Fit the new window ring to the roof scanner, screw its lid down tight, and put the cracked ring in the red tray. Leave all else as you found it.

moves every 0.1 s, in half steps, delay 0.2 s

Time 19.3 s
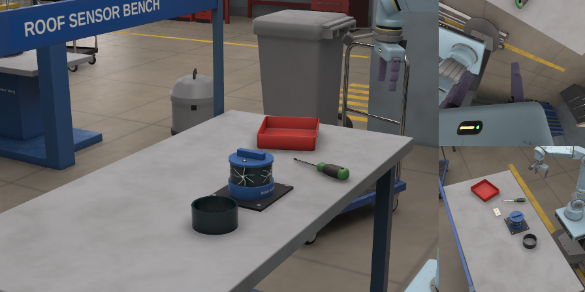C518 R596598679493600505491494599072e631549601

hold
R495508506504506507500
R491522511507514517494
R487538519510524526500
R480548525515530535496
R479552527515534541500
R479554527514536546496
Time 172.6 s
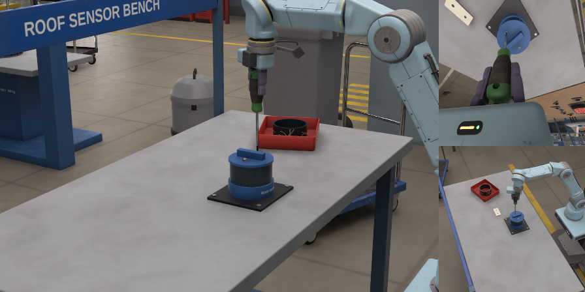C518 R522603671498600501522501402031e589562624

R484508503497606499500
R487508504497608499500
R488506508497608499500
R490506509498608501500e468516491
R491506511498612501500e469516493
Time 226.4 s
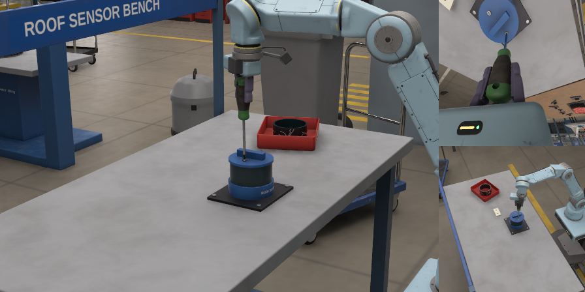C518 R514604657498600500522501402031e587562621

R483508499497604499500
R484508503497604499500
R487508504498606501500
R488508508496608501500
R488508510496612501500
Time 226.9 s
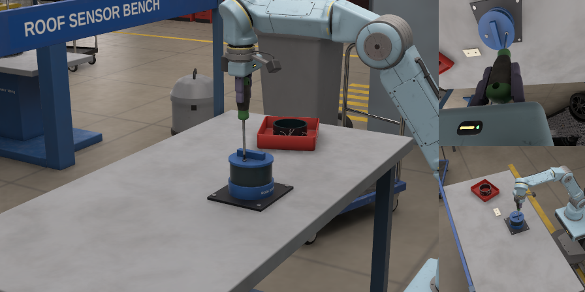C518 R510604658499600502439501421031e582565619

R491508511498612501500
R495508512499614503500
R498508513497614503500
R500508513497612503500
R501508510499614503500
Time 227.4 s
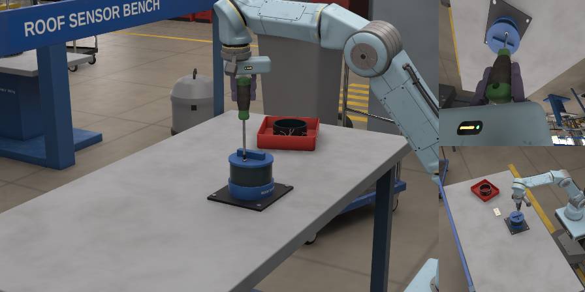C518 R509604662501600503401501514031e576568618

R505508509499614503500e486506483
R509508508499612504500e490504480
R510508505499612504500
R509508503501612502500
R508508500501614502500
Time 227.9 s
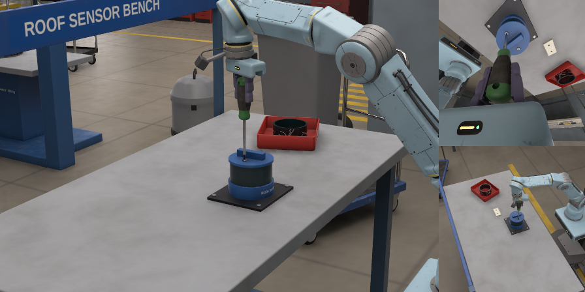C518 R512604665502600501474500596031e573570614

R510504497501600502500
R504494499501556504500
R496486499501504502500
R490486501501448502500
R488494502498406501500
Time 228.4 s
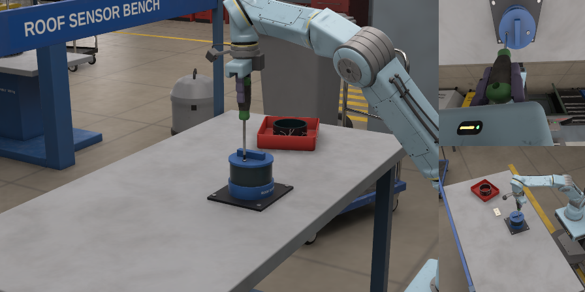C518 R514603665502600500536500593031e572570611

R485500498498392501500
R484500496500390500500
R487500491500390500500
R489500491500390500500
R492500488500390500500
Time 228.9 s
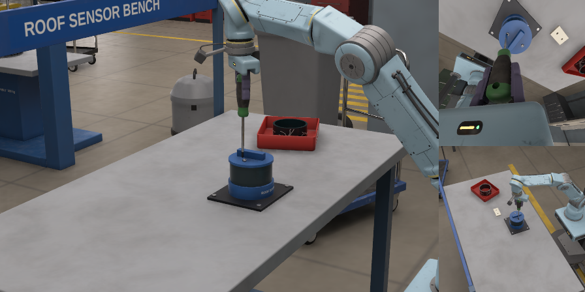C518 R510603664501600501442500581031e574570616

R491500486499388498500
R495500485499390498500
R500500485500390500500
R504500484500390500500
R506500486499388498500
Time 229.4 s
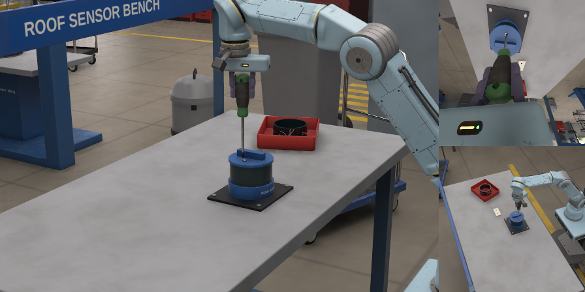C518 R508603661500600501400500500031e577568618

R509500487499392498500
R512500490500394500500
R512498492498396501500
R513500496498396501500
R515500500500398500500
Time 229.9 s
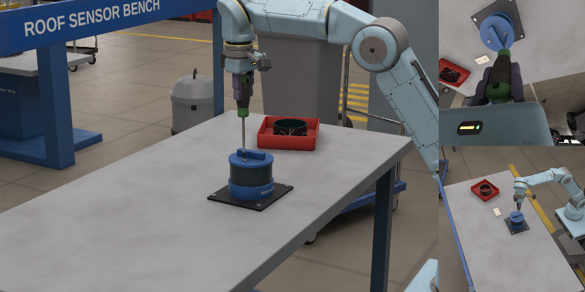C518 R511603657499600501449500414031e583564620

R515498500500398500500
R513500502500400500500
R513500507500400500500
R511498507500402500500
R509500510500408500500
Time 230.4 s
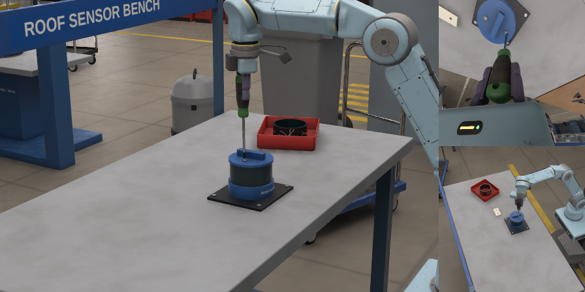C518 R515603657499600499543500409031e588563623

R507500508500422500500
R504500507500442500500
R501504504500472500500
R501510502
R500514500
